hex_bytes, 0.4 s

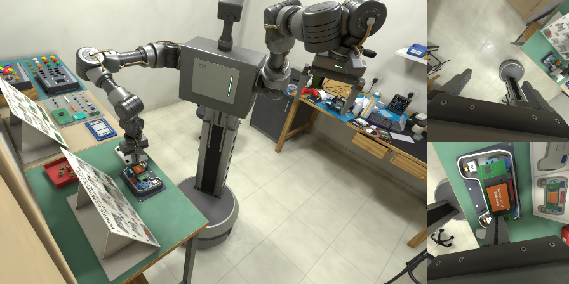R -252 823 817, 0 100 0, -75 0 -66, 4. L 319 297 566, 0 100 0, -93 0 37, 110. Camera 914, 8 63 77, 99 -12 0

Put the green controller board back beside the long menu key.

8107FE7FC8008007FFFFA7FF7FE8008008007FF000
